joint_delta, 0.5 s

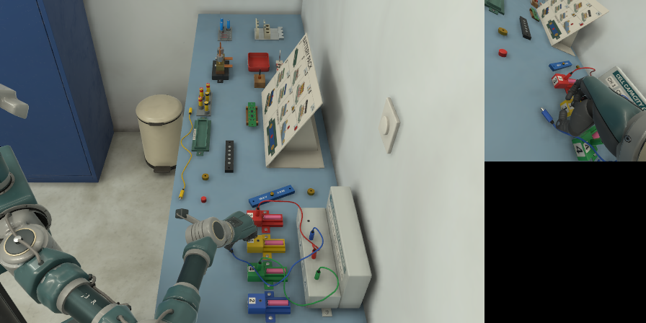R joints 98 75 -110 121 -129 39 -132, 528 -227 41, 18 6 -98, 94 29 19, 12, tips 18 28 107, 17 67 108, 6 44 75, -10 40 66, -22 39 60. Torso joints 571. Base. Camera 107 -840 1040, 42 59 -69, 82 -57 1

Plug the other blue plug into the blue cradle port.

R459482468544341574702501t500499500i500500500m500500500r500500500l500500500 B500500500
